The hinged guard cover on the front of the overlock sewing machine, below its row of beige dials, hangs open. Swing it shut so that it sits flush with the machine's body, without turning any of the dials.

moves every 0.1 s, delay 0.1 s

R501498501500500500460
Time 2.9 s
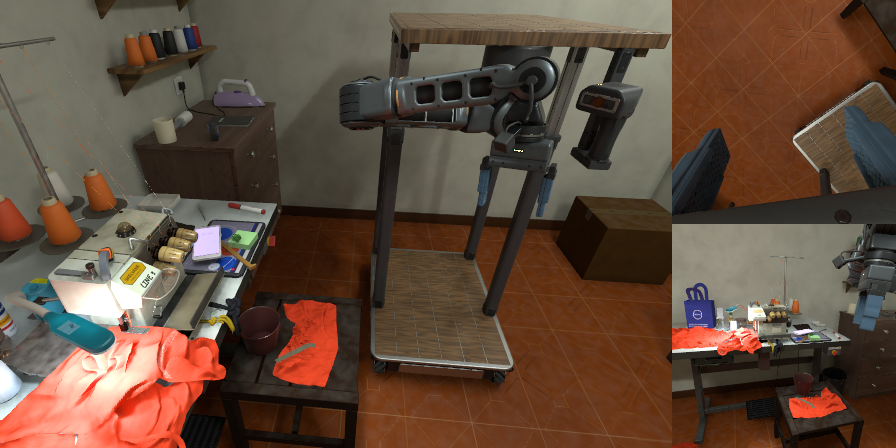C533 R584589399503599485418511556094e515556460

R497499501500501501460
R491500502501502504460e500489505
R480503502502505508500e500473513
R468505503503508512460e501469516
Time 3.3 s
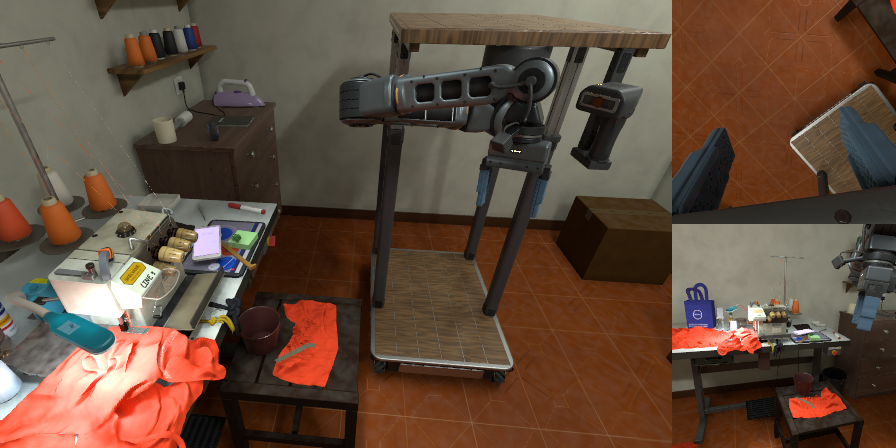C533 R581589399499599486419508558082e515555461

R458507504503510515460e501477515
R454508504503510516460e501479515
R452508504503511516460e504469516
R450509504502512516460e505471515
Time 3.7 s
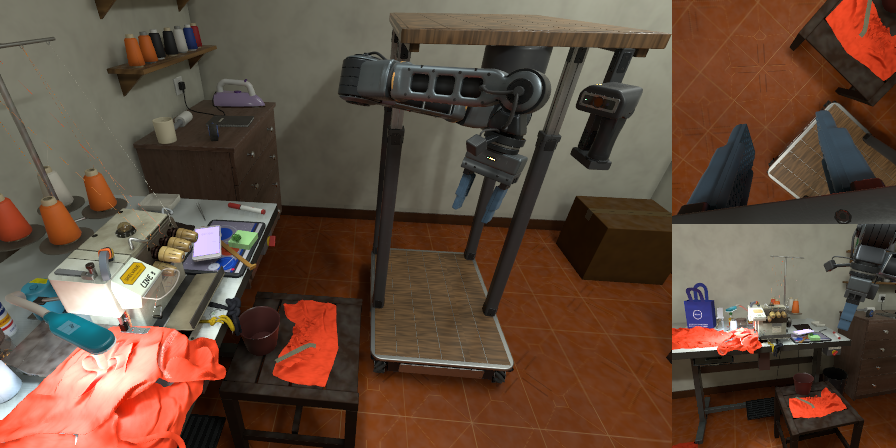C533 R564593400477597493429488569047e515544467

R448510504501512515460e502485514
R445511504500512514467e499495514
R444511504498511513500
R444511504497511512500
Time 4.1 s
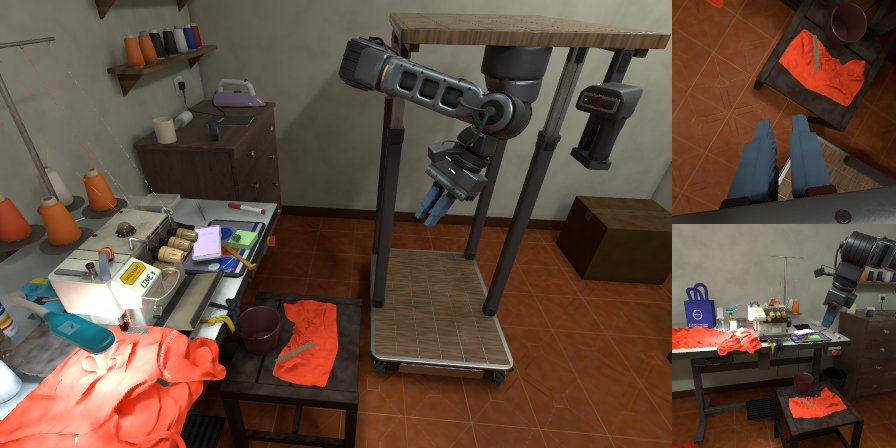C533 R541598402457590500446474580011e516536474

R445513503497511510500
R446513503496510508500e496509514
R447514503495510507500e496510514
R447514503495510505500e495513515
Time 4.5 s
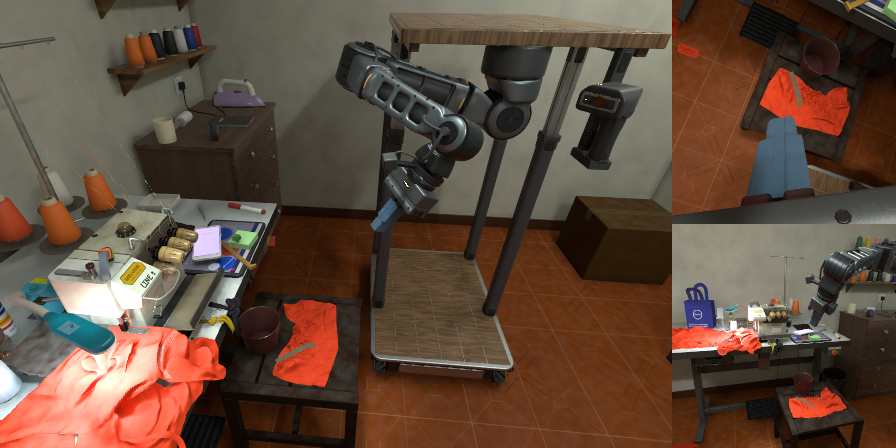C533 R517604403446584504463471588000e514539480

R448516502494509503500e495516514
R448517502493509502500
R448517503493509501500
R449518502493509500500
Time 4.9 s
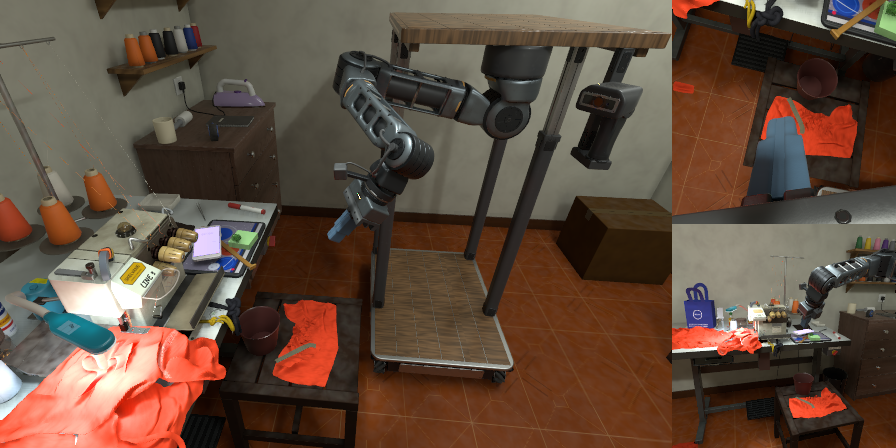C533 R495612405443582506477477595000e512545486

R449518502493508500500e495529509
R449519502493508501500
R449520502493509501500
R450520501493509501500
